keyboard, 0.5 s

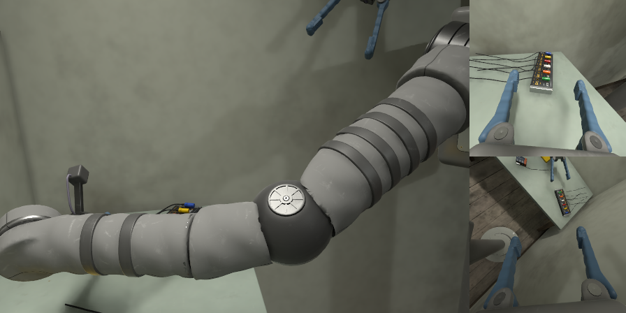R 227 9 897, -53 82 -21, -80 -39 46, 124. L -202 325 687, 30 35 89, 95 0 -32, 124. Camera 417, -1 28 96, 100 5 0

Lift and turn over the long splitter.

R> a42 f42 s49 k11 e3 l7
